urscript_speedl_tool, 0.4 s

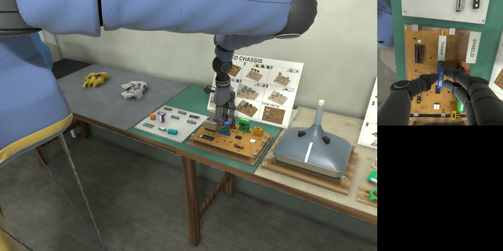R 111 668 1082, 3 100 4, 53 -5 85, 11, tips 0 -16 175, 15 17 178, -15 17 178. Base. Camera 1520, -3 53 85, 100 6 0

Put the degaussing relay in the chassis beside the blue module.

speedl(in_tool([-0.001, 0.004, -0.062, 0.00, 0.00, 0.00]), a=5)
rq_move(217)
set_thumb([0.000, -0.015, 0.003])
set_index([0.000, 0.009, 0.000])
set_middle([0.000, 0.012, 0.000])
set_base([0.000, 0.000, 0.000])
